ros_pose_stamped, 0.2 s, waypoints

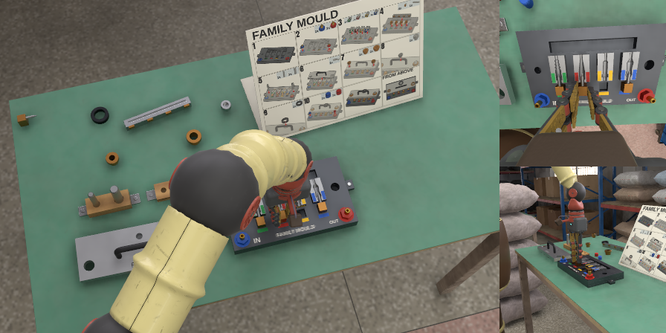R 268 -491 66, -1 1 -100, -34 -94 0, 17. Base. Camera -99 -149 1433, 33 -23 -91, -56 -83 1
pose: {position: {x: 0.2677, y: -0.4910, z: 0.0664}, orientation: {x: -0.985, y: 0.172, z: 0.006, w: 0.002}}
gripper: {position: 0.0172}
base: {forward: 0.0000, left: 0.0000, turn_left: 0.000}

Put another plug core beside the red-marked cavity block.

pose: {position: {x: 0.2678, y: -0.4915, z: 0.0605}, orientation: {x: -0.985, y: 0.172, z: 0.005, w: 0.001}}
gripper: {position: 0.0094}
